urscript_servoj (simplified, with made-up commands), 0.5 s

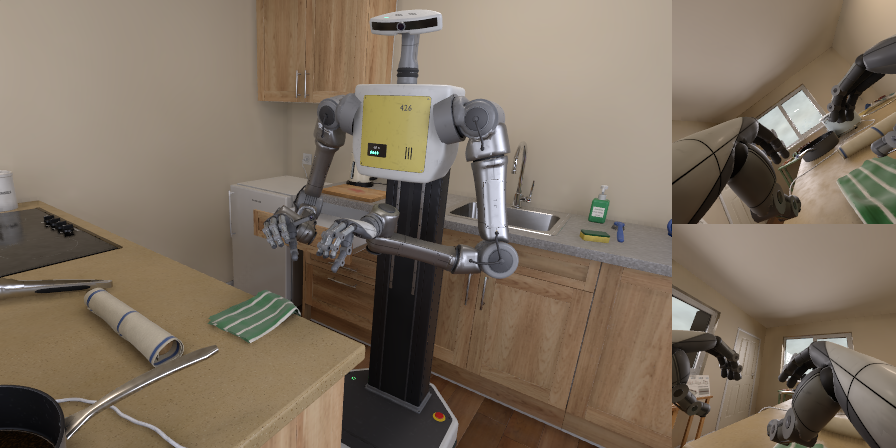R joints -11 25 -32 117 -18 0 61, 492 -88 1051, 52 72 -46, 67 0 74, 54, tips 13 16 134, 25 86 135, 7 86 135, -11 86 131. L joints 3 18 -59 116 -67 -62 77, 491 33 1051, 74 -5 -67, -67 0 -74, 54, tips 13 -16 134, 24 -85 136, 7 -86 135, -11 -87 132. Torso joints 893. Base. Camera 1233 525 1400, -81 -52 -28, -55 83 4
right: servoj([-0.1986, 0.4335, -0.5578, 2.0507, -0.3127, 0.0076, 1.0730])
right: rq_move(123)
right: set_thumb([0.013, 0.016, 0.134])
right: set_index([0.025, 0.086, 0.135])
right: set_middle([0.007, 0.086, 0.135])
right: set_ring([-0.011, 0.086, 0.131])
left: servoj([0.0451, 0.3212, -1.0258, 2.0257, -1.1613, -1.0907, 1.3361])
left: rq_move(123)
left: set_thumb([0.013, -0.016, 0.134])
left: set_index([0.024, -0.085, 0.136])
left: set_middle([0.007, -0.086, 0.135])
left: set_ring([-0.011, -0.087, 0.132])
set_torso([0.893])
set_base([0.000, 0.000, 0.0000])

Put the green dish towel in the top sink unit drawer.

right: rq_move(122)
right: set_thumb([0.013, 0.015, 0.134])
right: set_index([0.025, 0.085, 0.135])
left: servoj([0.0452, 0.3220, -1.0255, 2.0259, -1.1606, -1.0896, 1.3370])
left: rq_move(124)
left: set_middle([0.007, -0.085, 0.135])
set_base([-0.010, 0.008, -0.1034])
